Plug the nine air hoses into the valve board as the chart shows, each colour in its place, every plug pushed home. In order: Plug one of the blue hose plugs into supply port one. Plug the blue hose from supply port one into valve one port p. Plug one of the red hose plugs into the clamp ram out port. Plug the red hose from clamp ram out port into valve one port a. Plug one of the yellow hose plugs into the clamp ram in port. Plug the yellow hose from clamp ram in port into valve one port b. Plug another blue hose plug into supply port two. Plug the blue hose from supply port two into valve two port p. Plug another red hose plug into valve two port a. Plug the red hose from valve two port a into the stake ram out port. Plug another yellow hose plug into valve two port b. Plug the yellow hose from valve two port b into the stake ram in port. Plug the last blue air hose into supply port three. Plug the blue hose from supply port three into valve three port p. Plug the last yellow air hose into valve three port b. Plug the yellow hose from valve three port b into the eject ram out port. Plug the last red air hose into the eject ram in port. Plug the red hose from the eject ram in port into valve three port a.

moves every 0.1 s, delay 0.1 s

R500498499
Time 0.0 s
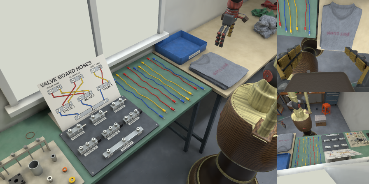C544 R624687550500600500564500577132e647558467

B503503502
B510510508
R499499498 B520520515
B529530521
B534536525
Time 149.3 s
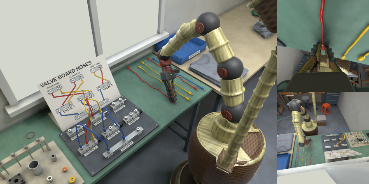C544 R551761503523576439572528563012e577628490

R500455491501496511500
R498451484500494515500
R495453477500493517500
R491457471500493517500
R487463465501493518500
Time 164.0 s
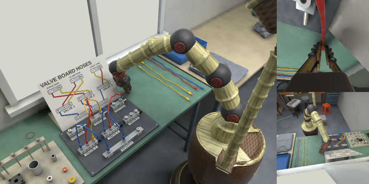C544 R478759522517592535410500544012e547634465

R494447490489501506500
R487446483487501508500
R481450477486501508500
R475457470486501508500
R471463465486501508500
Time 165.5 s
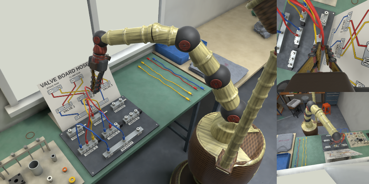C544 R435714472479593469413497550012e549630460

R463508455486501509500
R464513457486501509500
R467521458485501508500
R470528461485501508500
R476534467487501507500
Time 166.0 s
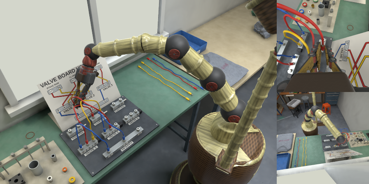C544 R416720450467579448414498552012e538640459

R482535474489501507500
R490534483492501505500
R495529491
R499517496498500501500
hold
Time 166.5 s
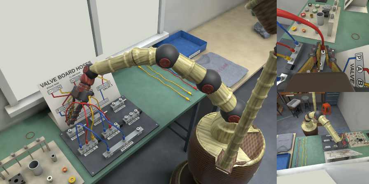C544 R407738438460566437415499553012e530650458

hold
hold
hold
hold
hold
hold
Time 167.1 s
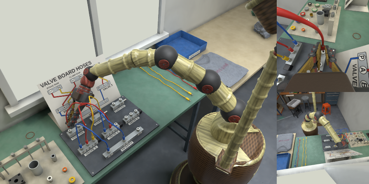C544 R407739437460566436415499553012e529651459

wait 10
R501503500
R501507499
R501507499
R501503499
R501502500
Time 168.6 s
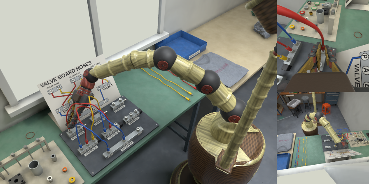C544 R406743437460566436415499553012e528653459

R502503500
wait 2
R502499500
hold
R502500500
R502504500
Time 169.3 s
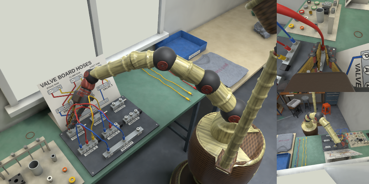C544 R406744437460566436415499553012e528653459

R503509500
R503513500
R504514499
R504513499
hold
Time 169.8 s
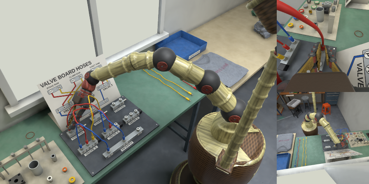C544 R406746437459565436415498553012e527654459

hold
hold
R503503500
R502498500501500498515
R502496500501500498510
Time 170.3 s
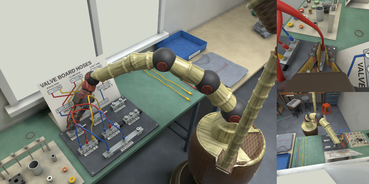C544 R406747437459565436415499553012e527655459

hold
hold
hold
hold
R502496502
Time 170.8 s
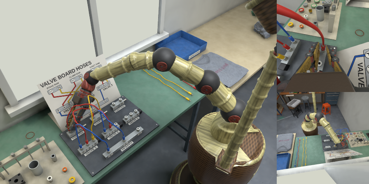C544 R407746437460566437415499553027e527654459

R508487510
R515476521500501499500
R521466532498503495500
R525465538496505489500
R526468543496507486500
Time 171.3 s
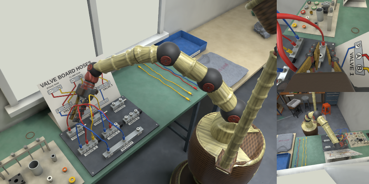C544 R413737447461567437417504555022e532649462

R527474545496508485500
R529481547496508485500
R532486548496508484500
R536491547496508484500
R539493545497508484500
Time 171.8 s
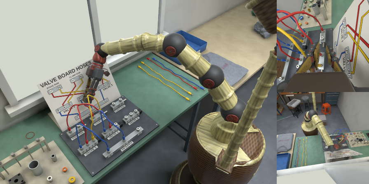C544 R427726470470571436430529566022e539644472

R543495541497508484500
R547495537497508484500
R551496533498509485500
R553495529498509485500
R555495525498509484500
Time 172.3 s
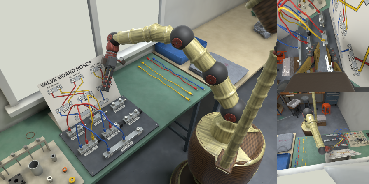C544 R450724490479575437452549573022e548639480

R555496523498508483500
R556497522499508484500
R557498520499509484500
R558498518499509484500
R558499516499509484500
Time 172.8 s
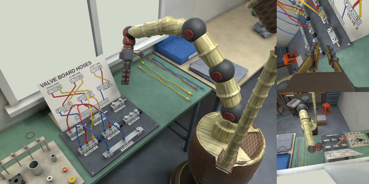C544 R479723501489577437480560577022e561631482

R559500515500509484500
R559501515500509484500
R559503514500508483500
R558505513501508483500
R558508511501509484500
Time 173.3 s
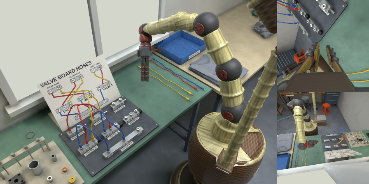C544 R509724509500578437510562577022e573625483

R558509510501509484500
R558511510502509484500
R557513509502509484500
R557517507502509484500
R556520507503509483500
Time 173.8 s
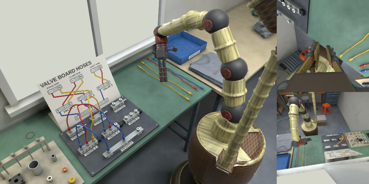C544 R535729514509578438536555575022e583622484

R554523505503509483500
R553526502503509484500
R549531499504508485500
R544534495504508485500
R532535491504506488500
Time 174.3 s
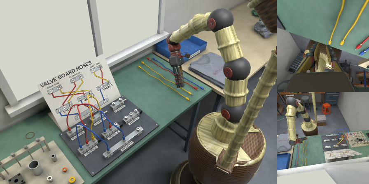C544 R565744516521577439564537568022e589623487

R521532489503504491500
R511519492502502495500
R504506496
hold
Re494496508
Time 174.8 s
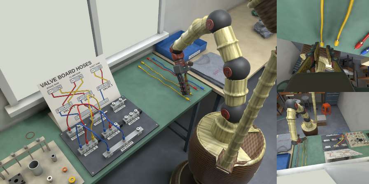C544 R573755513525576440571528565022e588626491

hold
hold
R500499498
R499499498
hold
hold
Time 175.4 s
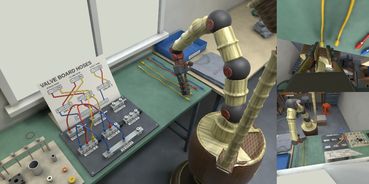C544 R572755512525576440571528565022e588626491

hold
R502504495
R503509491
R504511489500499500500
R503509491
R503506493
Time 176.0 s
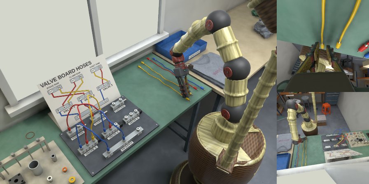C544 R573759509526576440570528566022e588626491

R502503495
R501501497
hold
R500500498500500500478
hold
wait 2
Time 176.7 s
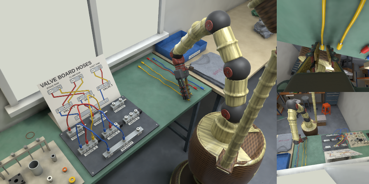C544 R574761508526576441570527566022e587627491

hold
R501499499
hold
hold
hold
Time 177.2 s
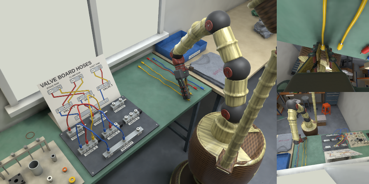C544 R574761508526576440570528566012e587627491

hold
hold
hold
R500483499500499502500
R498466497500498506500
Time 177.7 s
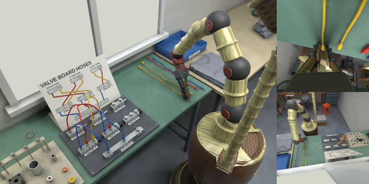C544 R574761508526576440570528566012e587627491

R493452494501496512500
R488448489500494516500
R480449486500493518500
R473454483500493519500
R465461479500493519500
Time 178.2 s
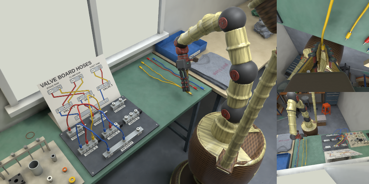C544 R569739504513581443557541571012e597615473

R460467476501493519500
R457473474502493519500
R456478473502492520500
R454483472503492520500
R453487472503493519500
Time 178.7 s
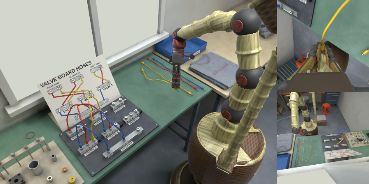C544 R548723493494584447531552579012e604609457

R452490471504493519500
R452492472504493520500
R452494472505493520500
R452496472505493519500
R451498471506493519500
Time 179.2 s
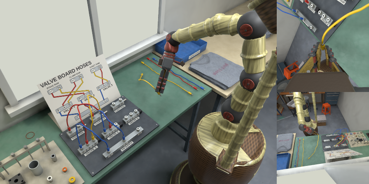C544 R526719480475584451505552585012e606608448

R451500471506493519500
R452501472507493519500
R452503472507494519500
R452505472508494519500
R453508472509494519500
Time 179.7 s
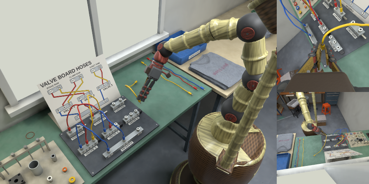C544 R497720463454577456477537590012e604609446

R453512473509494519500
R455517474509494518500
R462525478509495517500
R472531484508496515500
R486533491506498510500e475518505
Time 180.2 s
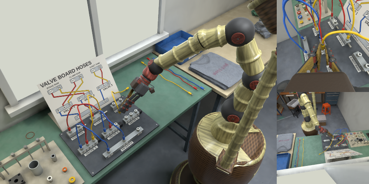C544 R473728450437567462459512590012e593615447

R495529497503499506500
R500518500
hold
hold
R502499500
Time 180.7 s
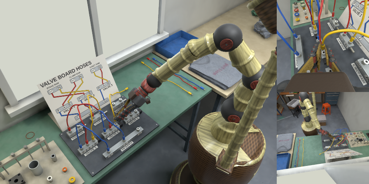C544 R469740447431563464456503590012e586621449

hold
hold
R501499501
R502499502
hold
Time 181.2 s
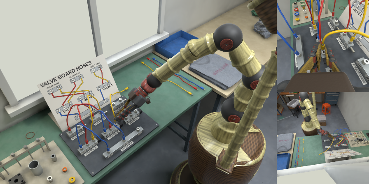C544 R469740447431563464456503590012e586621449

hold
hold
hold
hold
hold
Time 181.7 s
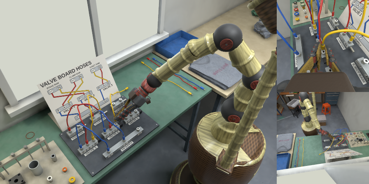C544 R469741448431563464456503590012e586621449

hold
hold
hold
hold
hold
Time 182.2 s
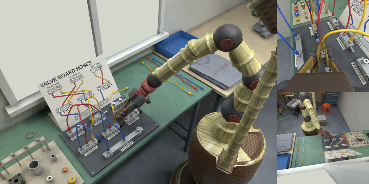C544 R469741448431563464456503590012e586621449

hold
hold
hold
hold
hold
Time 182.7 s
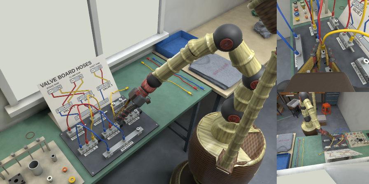C544 R469741448431563464456503590012e586621449

hold
R501503500502500503500
R502507500504500505500
R502507501503500505500
R502503501
R502503501
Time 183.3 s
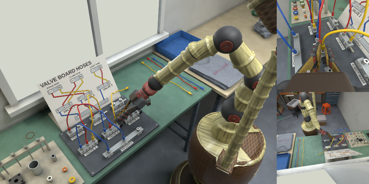C544 R470743448428561466456498590012e586623448

R501504500
R501502500
hold
hold
hold
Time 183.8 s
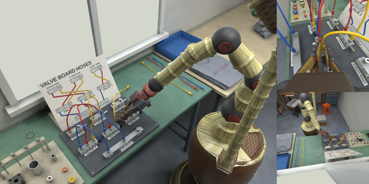C544 R470745448428560466456497590012e585624449

R502504500
R502510500
R502514500
R503513500
R503512500
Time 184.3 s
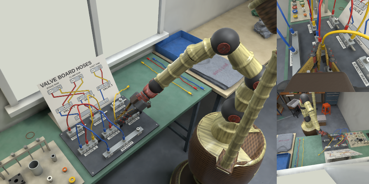C544 R470747448427559466456497590012e584626449

R503509500
hold
hold
hold
R502503500
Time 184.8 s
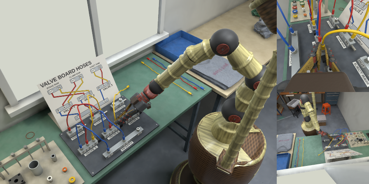C544 R470748448426558466456497590012e583627450

R501498500501501497514
R501497500501501498510
hold
R502497501500500500500
hold
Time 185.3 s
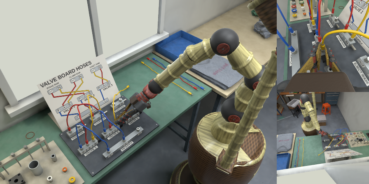C544 R469748448427560467456497590014e584626449

R502498500
R503497501
R512489506
R522479512501499499500
R524471520507498496500
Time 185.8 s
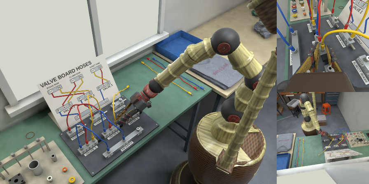C544 R471747449428560466456498590022e586625449

R519470527512496492500
R509472534516495490500
R501477539517495489500
R497479540516495488500
R497479541516495488500
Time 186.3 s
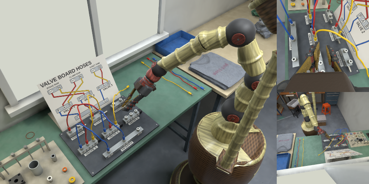C544 R479733463438575476449485585022e595614448

R498480542516494488500
R499481543516494488500
R499484543515494488500
R500486544515494487500
R500490544515493487500
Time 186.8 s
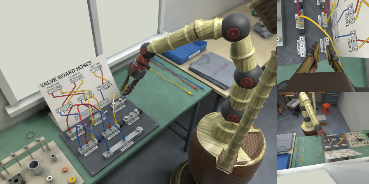C544 R477724484457590492436476573022e590611451

R500494545515493487500
R499501544514493486500
R499508542514493486500
R499515540513493486500
R499521536513493486500
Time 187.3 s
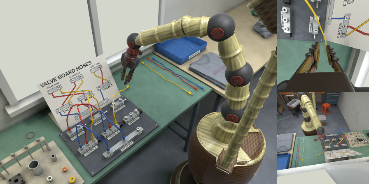C544 R476723507480597511422477558022e578615457

R499527533513493485500
R499531529512493485500
R500535525511493484500
R501536521511493485500
R501537517510494487500
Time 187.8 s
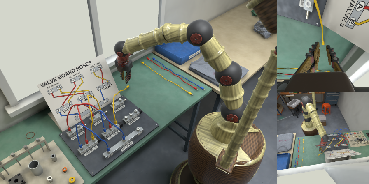C544 R476738523503596529410490543022e560625464

R502533513507495490500
R502521507504497494500
hold
R502498500
hold
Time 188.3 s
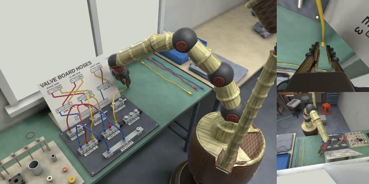C544 R476752528516591539407500536022e549634466

hold
hold
R501506503
R503513506
R504517508
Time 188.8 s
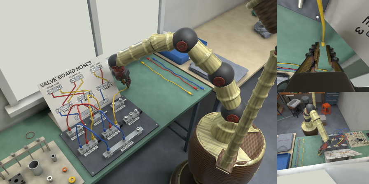C544 R476752529515591539407500536022e549635466

R504515508
R504511506
R503506503
R502502501
hold
